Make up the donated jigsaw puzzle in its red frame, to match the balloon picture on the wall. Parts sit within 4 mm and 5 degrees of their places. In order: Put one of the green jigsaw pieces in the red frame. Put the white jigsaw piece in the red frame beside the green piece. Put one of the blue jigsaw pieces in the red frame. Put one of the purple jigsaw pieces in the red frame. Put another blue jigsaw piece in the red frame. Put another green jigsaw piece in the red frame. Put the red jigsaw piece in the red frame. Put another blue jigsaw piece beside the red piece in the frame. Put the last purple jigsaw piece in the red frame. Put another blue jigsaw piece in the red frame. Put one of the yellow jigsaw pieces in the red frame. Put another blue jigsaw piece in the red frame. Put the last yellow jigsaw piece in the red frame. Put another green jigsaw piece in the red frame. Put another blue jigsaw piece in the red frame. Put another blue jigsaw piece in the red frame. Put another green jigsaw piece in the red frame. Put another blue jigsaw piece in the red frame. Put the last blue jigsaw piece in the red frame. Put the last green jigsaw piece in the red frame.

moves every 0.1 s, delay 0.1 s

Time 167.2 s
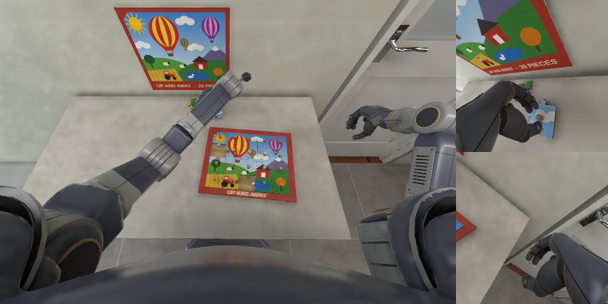C563 R605626334500600500500500600026t515527624i523567625m506567625r490540566l479539560e601612241 L485650381500600500564500423019t515470625i524436626m507436626r490460566l479461560e452607298 E500562

L500508499t500495499m500503499
Lt500497499i499503499m499503499r500500499
L499501499t500498499r500500497l500500498
Lt500498499
Lr500500497l500500497
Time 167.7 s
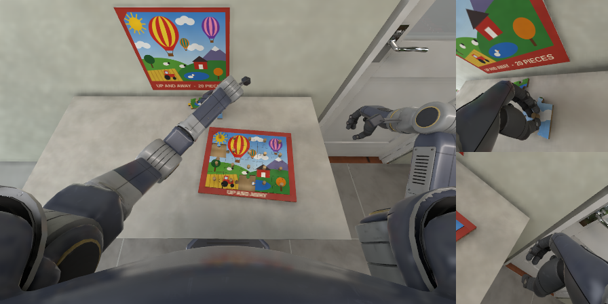C563 R605626334500600500500500600026t515527624i523567625m506567625r490540566l479539560e601612241 L485653381500600500564500423006t515465624i523444625m506444625r490460565l479461559e453608298 E500562

hold
Lr499499498l500499498
hold
L499498499
L499490499
L499482499500501500500
L500477496500506500500
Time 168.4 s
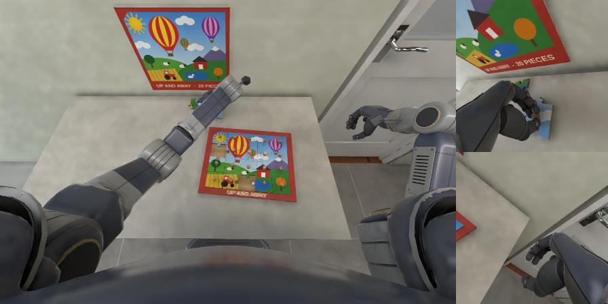C563 R605626334500600500500500600026t515527624i523567625m506567625r490540566l479539560e601612241 L485652381500600500564500423006t515465624i523444625m506444625r490459561l478460556e453608298 E500562

L500476492500512500500
L499480489500519500500
L500486486500525500500e478511489
L500493484500528500500
L500498484500530500500
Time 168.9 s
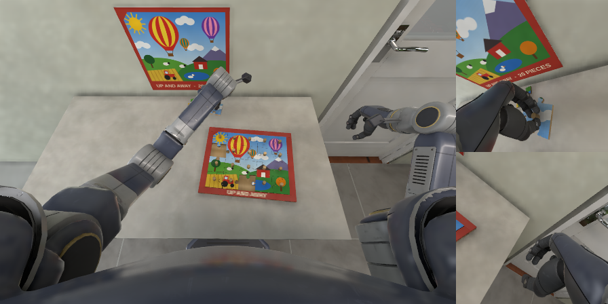C563 R605626334500600500500500600026t515527624i523567625m506567625r490540566l479539560e601612241 L485641377500600500539500408006t515465624i523444625m506444625r490459561l478460556e445611295 E500562

L501499483500531500500
L501499483500531500500
L501500483500531499500
L500499484499531499500
L500499483500532500500e484501493
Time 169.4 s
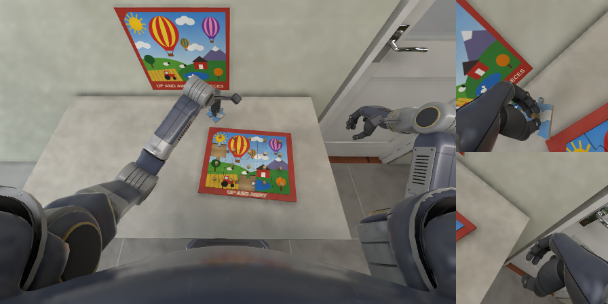C562 R605626334500600500500500600026t515527624i523567625m506567625r490540566l479539560e601612241 L486641368500600500481500402006t515465624i523444625m506444625r490459561l478460556e435618285 E500562

L501500483500532500500
L500500483500531500500
L500499483500531500500
L501500483499531500500
L501500484499531500500
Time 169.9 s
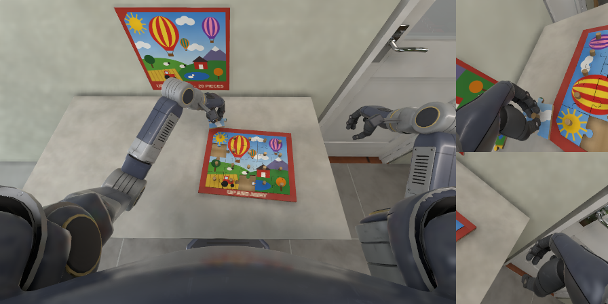C562 R605626334500600500500500600026t515527624i523567625m506567625r490540566l479539560e601612241 L487640359500600501428500430006t515465624i523444625m506444625r490459561l478460556e428618282 E500562

L500499484500531500500t499498500r500499499
L500499483500532500500
L500500483499532500500
L501500483499531500500t500497499i500502500m500502499
L501500483500531500500
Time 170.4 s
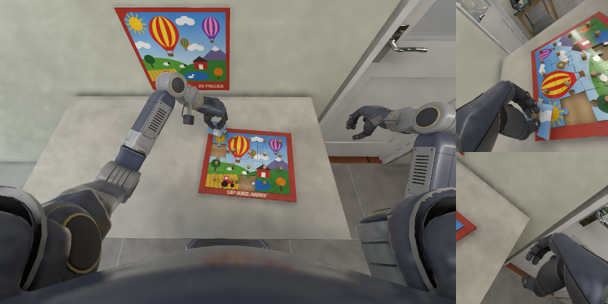C562 R605626334500600500500500600026t515527624i523567625m506567625r490540566l479539560e601612241 L488641350500600500401500484006t514465624i523445625m506444625r490459561l478460555e425614287 E500562

L501499483500531500500
L501499484500531500500
L501500484500531500500
L501500483499531500500e504486516
L500500483499531500500
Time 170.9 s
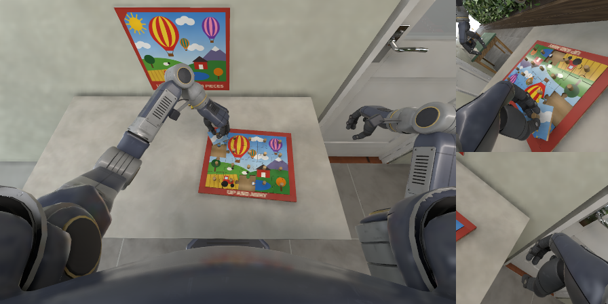C562 R605626334500600500500500600026t515527624i523567625m506567625r490540566l479539560e601612241 L489641341500600501410500543005t514465624i524445625m506444625r490458561l478460555e427609294 E500562

L500501484500529500500
L501503486500526500500
L500506489500519500500
L500509492500513500500
L499513496
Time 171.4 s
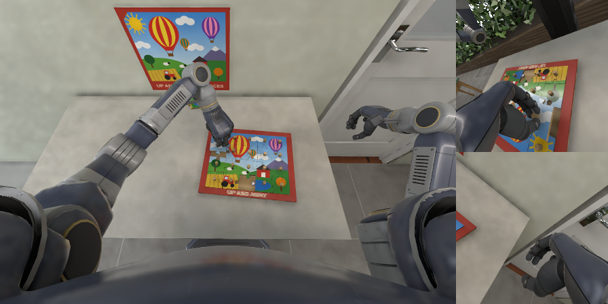C563 R605626334500600500500500600026t515527624i523567625m506567625r490540566l479539560e601612241 L489642333500600500442500582005t514465624i524445625m506444625r490458561l478460555e430604300 E500562

L499516498
L499511499499500500500
L499504499
hold
L499499499501500500500
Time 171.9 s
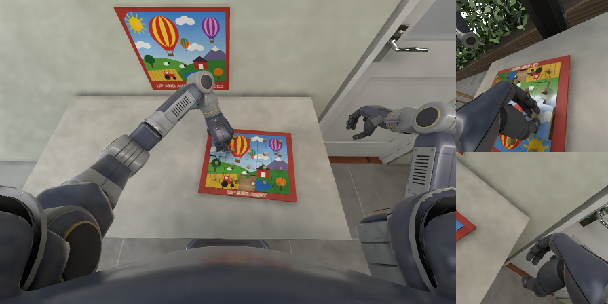C563 R605626334500600500500500600026t515527624i523567625m506567625r490540566l479539560e601612241 L490648332500600499447501585005t514465624i524445625m506444625r490458561l478460555e432605299 E500562

hold
hold
L499500500497496501500
L499501500495493502500
L500502500497495501500
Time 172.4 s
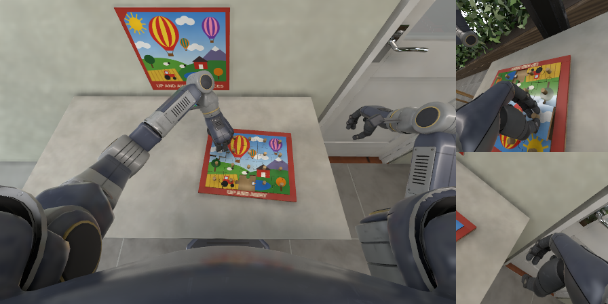C562 R605626334500600500500500600026t515527624i523567625m506567625r490540566l479539560e601612241 L489648333499600498445501583005t514465624i524445625m506444625r490458561l478460555e432605299 E500562

L500503500499498500500
L499504499
L499505499
L499505499
L499504498
